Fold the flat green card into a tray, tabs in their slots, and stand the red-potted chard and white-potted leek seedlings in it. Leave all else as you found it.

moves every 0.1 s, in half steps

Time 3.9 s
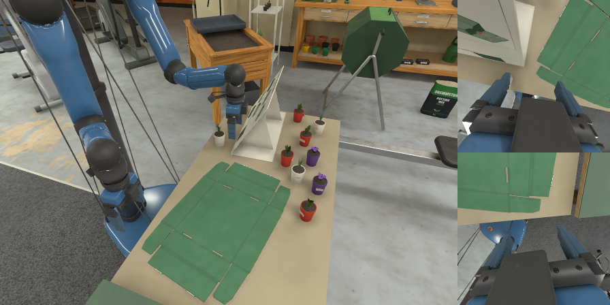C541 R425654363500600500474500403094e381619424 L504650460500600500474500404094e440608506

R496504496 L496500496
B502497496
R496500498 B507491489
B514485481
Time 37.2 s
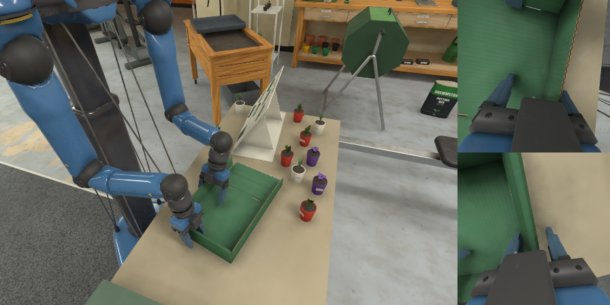C541 R469688363515598491445500416050e386643395 L478689405478594473416496555079e442643483

R502508496499500502460
R502506496500500500460
R500506496499500502460
R497508492499500502469
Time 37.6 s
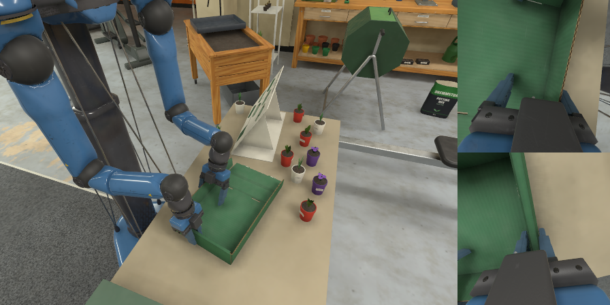C541 R469688363516598492445502416019e386643395 L479689405479594473416497555080e442643483

hold
R503508499495500502500
R503502499487500489500
R504496500483500480500
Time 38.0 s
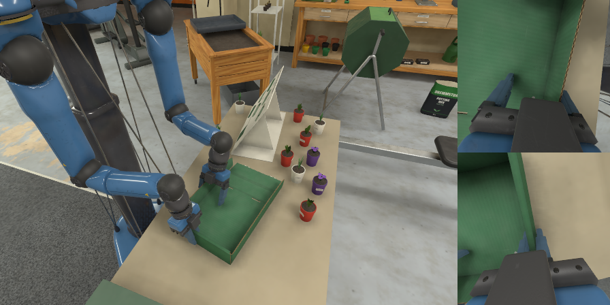C541 R468688362519598489445501416013e383643396 L479689405479594473416497554080e442643483

R504498502494498495500
R503500504507498513500
R504502504509498513500
hold
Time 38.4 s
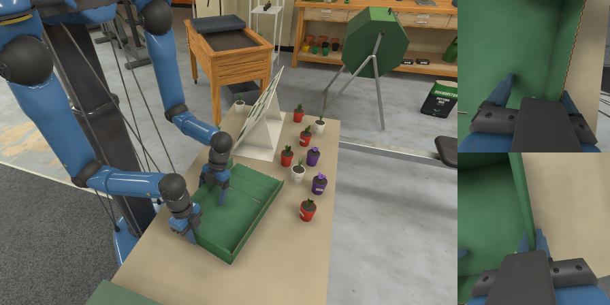C541 R468688362517598488445499416013e384643395 L479689405479594473416497554080e442643483

hold
hold
L484478479498500499500
R500500500 L473438455493498492500
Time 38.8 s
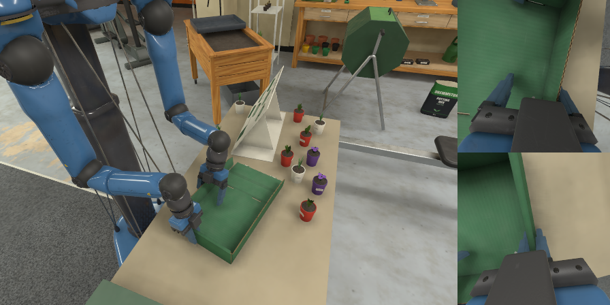C541 R469688363517598489446500416013e384643395 L478687403480594472416498554080e442643483

R487502480 L471414445491496487500
R474506462503500504500 L474416445493496487460
R468506453 L496448427496498494460
R467506454 L525482405503500499460
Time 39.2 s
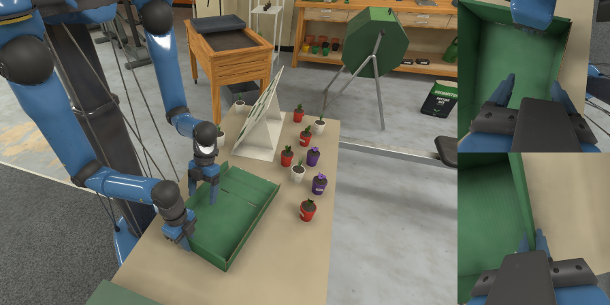C541 R463688355516598490446500416013e384643395 L474670387489594467415508552069e445642476

R481506471 L540500397507502504460
R495506488501502503500 L543502396507502504460
L540500397508502502460
L537500400508502502460
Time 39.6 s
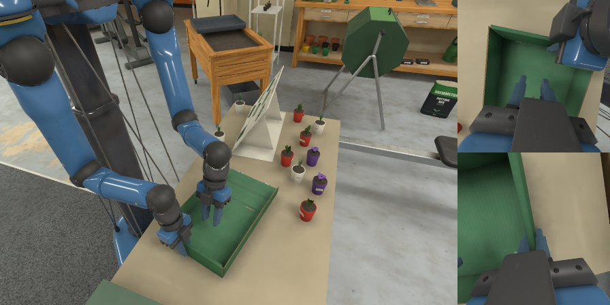C541 R462688352516598490446500416013e383643396 L483670364487596474416503553025e456634453

L537500400506502501500
L535502399506502501500
L509508402
L479516411502500501500
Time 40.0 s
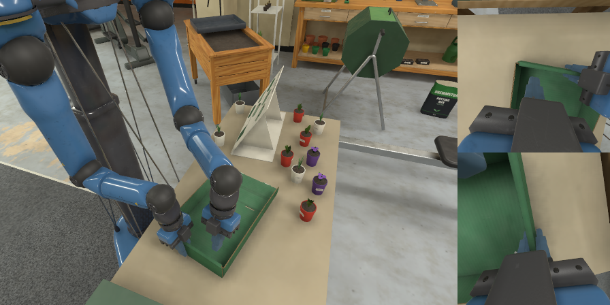C541 R462688352516598490446500416013e383643396 L487670343485596478416499555000e464619431

L478524446
L491528482
L502534501
R499504502503502504521 L504532502498500499500
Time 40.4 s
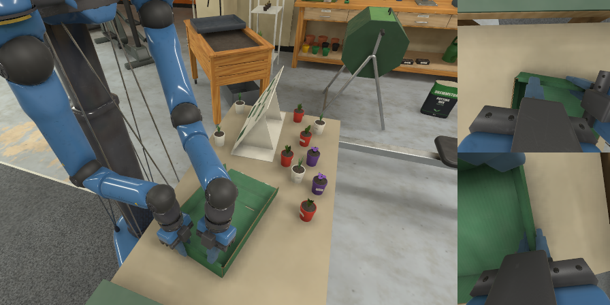C541 R462688352516598490446500416013e383643395 L484674338485596478416499555000e464613425

L504538504
L504546504
L504548504
R504504497
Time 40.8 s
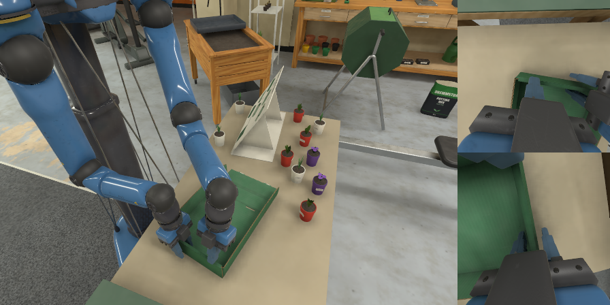C541 R461687353515598490445500416034e383643395 L484675338485596477416500555000e464613425

hold
hold
hold
hold
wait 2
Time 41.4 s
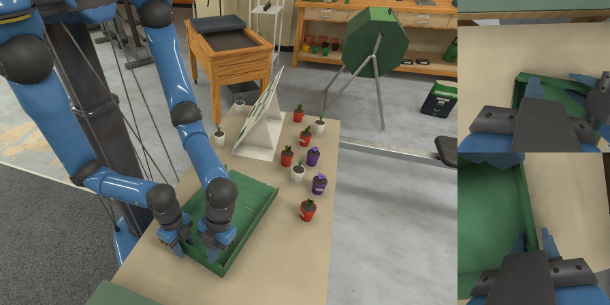C541 R461688353515598490445500416034e384643395 L484675338485596477416500555000e464613425

R506506492
R507508490
hold
R503506495
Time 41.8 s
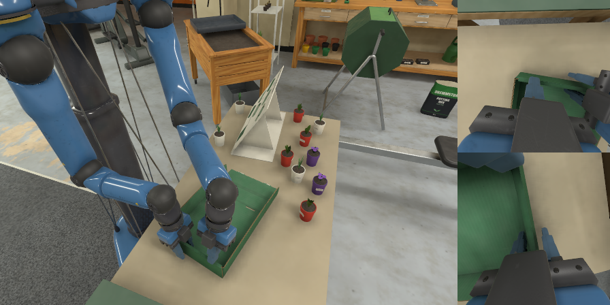C541 R462688352515598490445500416034e384643395 L484675338485596477416500555000e464613425

hold
hold
R504462496 L503504504
R504422496500498500536 L507470508
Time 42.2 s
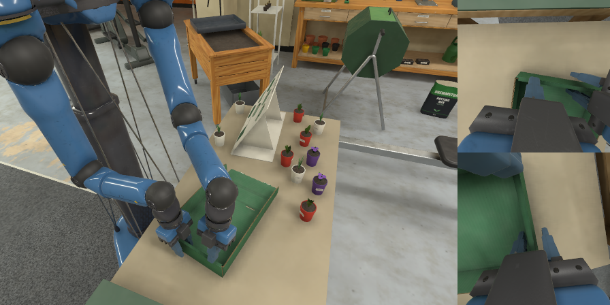C541 R462684352514598490445500416034e385643395 L485675339485596478416500555000e464613425

R506420501500492500500 L522460524
R505440512501484498500 L536472554
R510466521500476496500 L544488573
R513490524500468496500 L548498580
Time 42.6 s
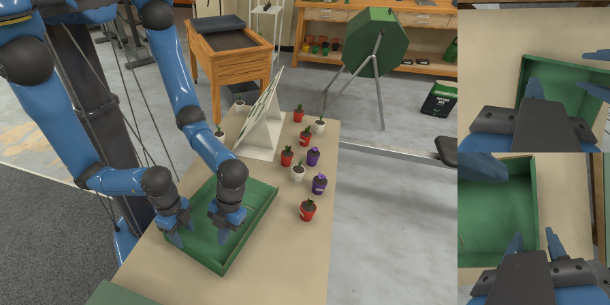C541 R464670355518598493458501409057e388643393 L493668350486596478416500554000e465620433

R514502521502464496500 L539504580501500498500
R515506519502464496500 L524508577502500496500
R514506521500466496500 L504508578504500493500
R513504522500466496500 L487508581504500491500
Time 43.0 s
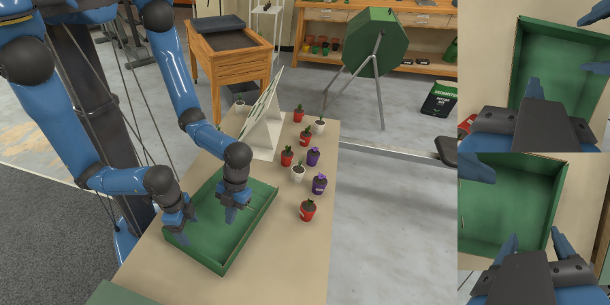C541 R467671359521598498481502402070e387643393 L497668366488597479416502554000e464629446

R512508521502464496500 L480508581503500490500
R511514519502464496500 L480508581502500492500
R511518514500466496500 L480508581504498493500
R512522513501466494500 L480508580504498491500
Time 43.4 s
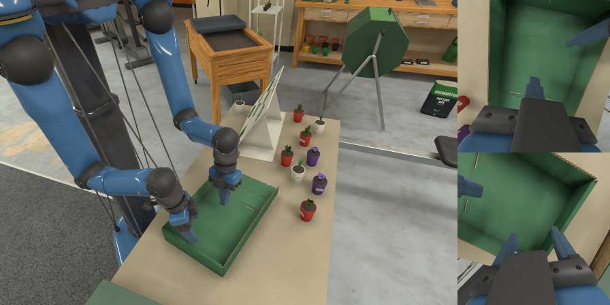C541 R469673363524597505508503400070e388643393 L493669384495598480416507554000e456637460

R510522512503464495500 L480508580504500491500
R507522513502464496500 L480508581504500491500
R509520513500466496500 L480508581504500491500
R511522514500466496500 L480508581503500490500
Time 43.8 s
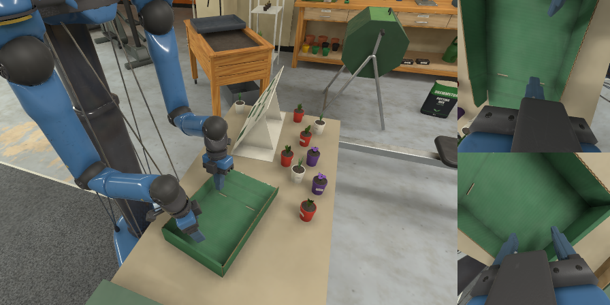C541 R472678366525596513538503407070e388643393 L488670404503598483417512554000e447642475

R509522513502464496500 L480508581503498490500
R510522512502464496500 L480508580504498493500
R510522512501466494500 L480508580504500493500
R509522513501466494500 L479508579504500491500
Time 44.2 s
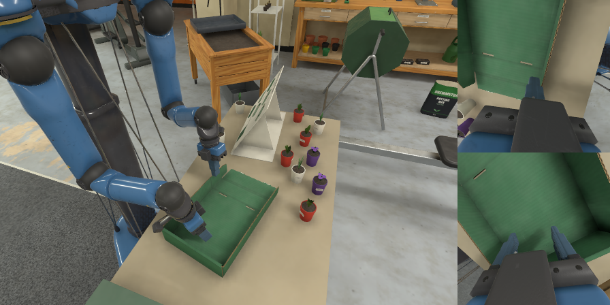C541 R474682369523595521561502421070e390643392 L484671422510598485417517553000e437643490

R507520513500464496500 L480512575503498490500
R507520513502464496500 L482522567503498490500
R507522513502466496500 L485544544504500491500
R508524511500468496500 L496560518504500493500
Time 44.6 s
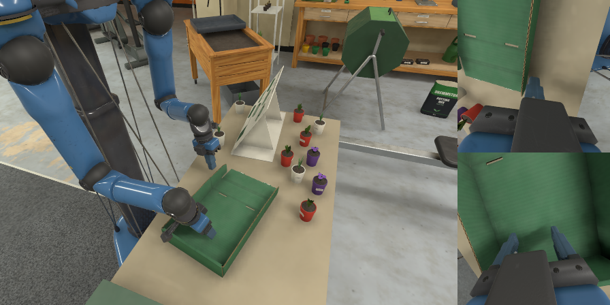C541 R475686371520594527579501438070e393642391 L480676434516598487418521553000e427641505

R505532507499480497500 L530548493500496496500
R502536501 L563524471498490499500
R501524498 L568508449499486502500
R499524497 L554504431499482502500
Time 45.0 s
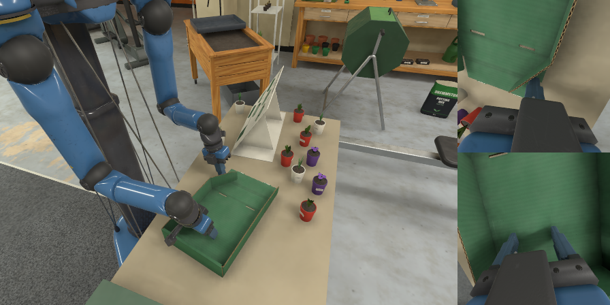C541 R476689372519594528584499445070e394642390 L490682428518598488415522548000e431642497

L528502416496480503500
L502502411496482503500
R500524500500500500500 L471502419496482503500
L448502429495482502500
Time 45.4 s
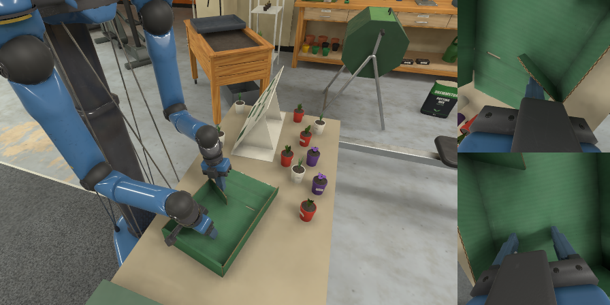C541 R476689372519594528584500445070e394642390 L489682409518598488408521533000e440643485

L430502452495484502500
L426502474496486503500
L453502488499490502500
L489492495
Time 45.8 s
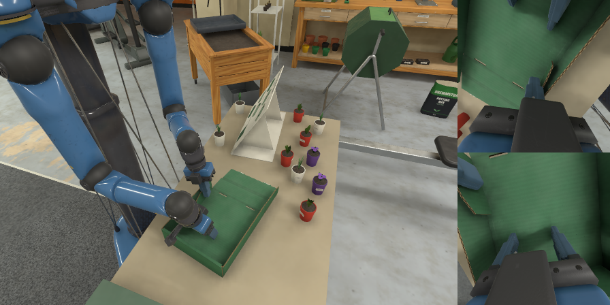C541 R476689372519594528584500445070e394642390 L477682404520597488405522524000e440643485

L515458496501502503500
L536430495
L568452489499492502500
L597488486496482503500
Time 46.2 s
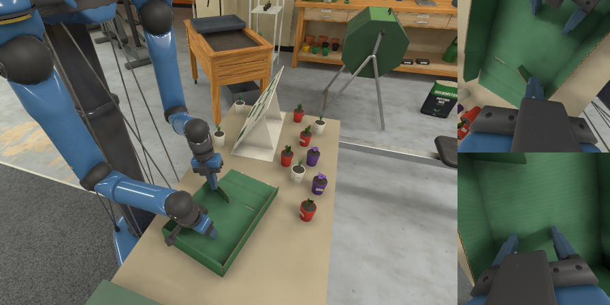C541 R476689372519594528584500445070e394642390 L487671403519597488404521520000e443643478

L609504483496476503500
L609506483496476503500
L609506483495476502500
L609504483495474502500
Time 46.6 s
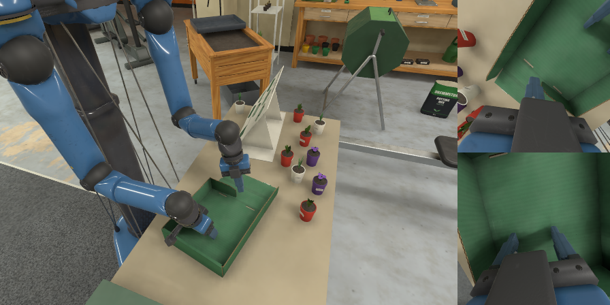C541 R476689372519594528584500445070e394642390 L510671400518597487402519502000e452640469

L609504483496474503500
L609506483496476503500
L610506481495476502500
L605512483495474502500
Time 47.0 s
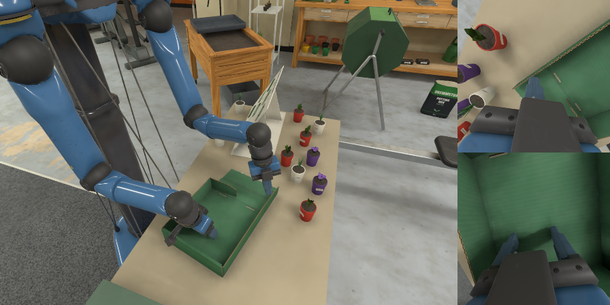C541 R476689372519594528584500445070e394642390 L534671396518597487403516482000e466634459

L575542484495474502500
L536570491496476503500
L489558517496484503500
L453528541497490501500
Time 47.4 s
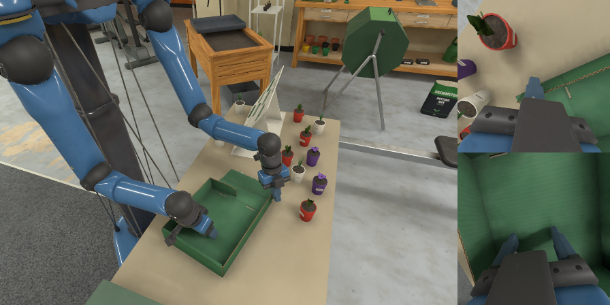C541 R476689372519594529584500445070e394642390 L539681397518598487406513468000e471632458

L429512539497490501500
L419508520497488501500
L417508492499486502500
L422508468498484504500
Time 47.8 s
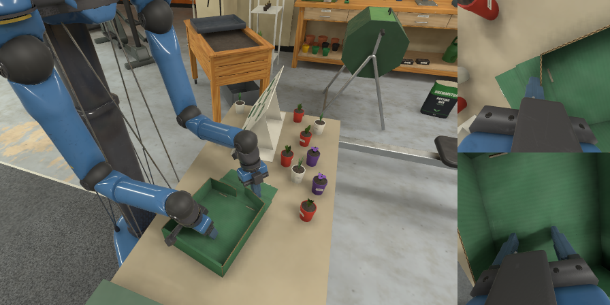C541 R476689372519594528584500445070e394642390 L520681400519597487410512458000e458638467

L439506443498484504500
L460504424498486504500
L487504413496486503500
L506504416496488503500
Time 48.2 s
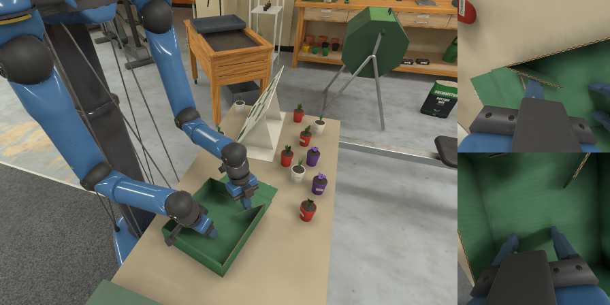C541 R476689372519594528584500445070e394642390 L513682385519597487415510448000e458637460

L509500446499492502500
L504492482
L498460508500502500500
L496432522
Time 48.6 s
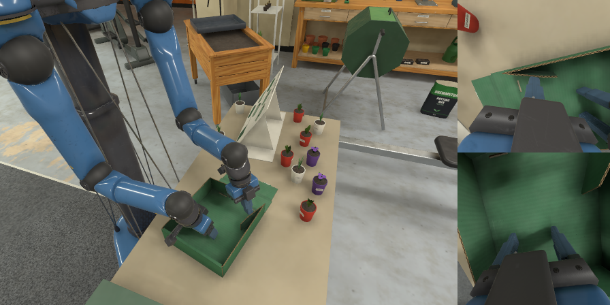C541 R476689372519594528584500445070e394642390 L513675382519597487416510446000e460634455

L492452552499496502500
L489488581498486504500
L486504596499482506500
L485506598500482504500
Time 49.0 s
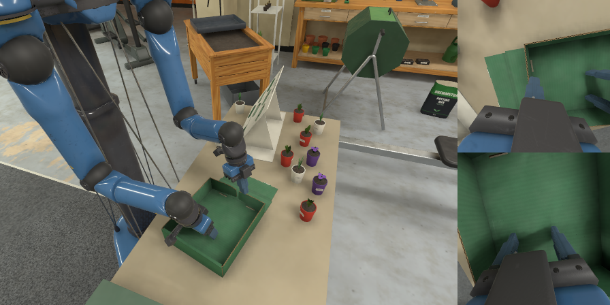C541 R476689372519594528584500445070e394642390 L509670400518598488422506438000e455639465

L485506598498480504500
L486506591500482504500
L493506555501490503500
hold
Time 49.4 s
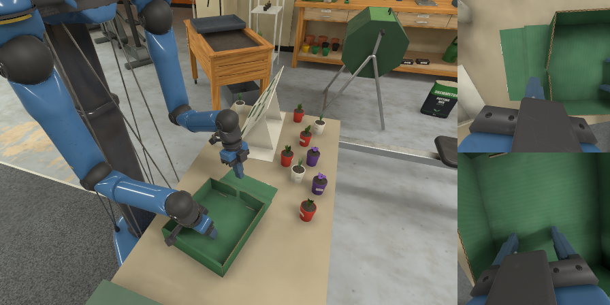C541 R476689372519594528584500445070e394642390 L507670415517598488428504430000e448642478

hold
hold
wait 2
L504504497
L506506496
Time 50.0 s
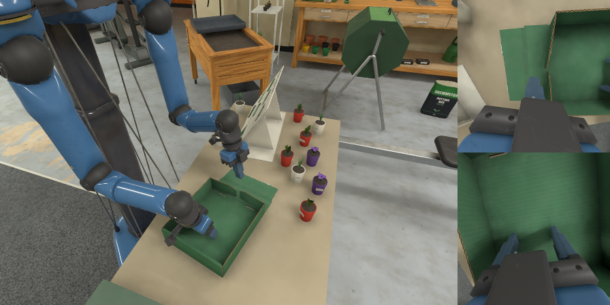C541 R476689372519594528584500445070e394642390 L507670415517598489428505430000e448642478

hold
hold
hold
L508514533499492502500
